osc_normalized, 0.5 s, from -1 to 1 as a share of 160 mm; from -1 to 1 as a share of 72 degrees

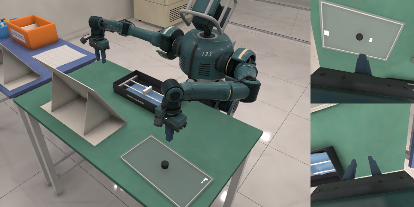R 358 -457 981, 0 0 -100, 1 -100 0, 36. L 582 199 973, 1 1 -100, -7 -100 -1, 0. Base. Camera 1141 601 1649, -61 -51 -60, -65 76 1

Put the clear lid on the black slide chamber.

[0.000, 0.000, 0.000, 0.000, 0.000, 0.000, 0.35, 0.085, 0.032, -0.102, 0.001, -0.002, 0.000, 0.09, 0.000, 0.000, 0.000]
